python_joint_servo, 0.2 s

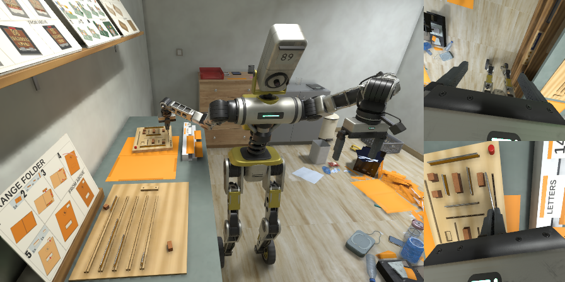R joints -55 4 119 76 -148 94 50, -403 -517 930, -33 -6 -94, -19 98 0, 3. L joints 130 30 -110 81 -56 97 -133, 464 155 1226, 0 0 -100, 0 -100 0, 110. Torso joints 466. Base. Camera 1030 -352 1603, -87 9 -48, 9 100 2
right.servo_j([-0.968, 0.063, 2.075, 1.327, -2.589, 1.645, 0.874])
right.gripper.move(0.003)
left.servo_j([2.278, 0.516, -1.927, 1.413, -0.979, 1.694, -2.318])
left.gripper.move(0.110)
torso.move(0.466)
base.move(0.000, 0.000, 0.000)

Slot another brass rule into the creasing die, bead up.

right.servo_j([-0.972, 0.091, 2.069, 1.227, -2.625, 1.599, 0.930])
right.gripper.move(0.000)
left.servo_j([2.277, 0.516, -1.928, 1.413, -0.980, 1.693, -2.318])
